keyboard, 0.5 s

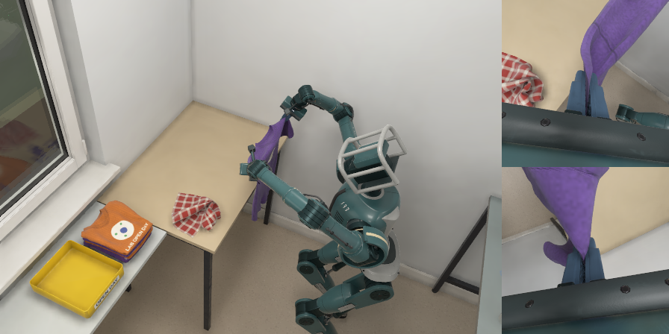R 250 1335 1672, -36 91 22, -83 -42 37, 3. L 100 1351 1347, -6 72 69, 100 6 4, 3. Base. Camera 1649, 5 70 71, 100 -7 0

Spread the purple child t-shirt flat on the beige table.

R> d6 f29 w14 k1 l2 z3 L> d5 f37 w13 z2
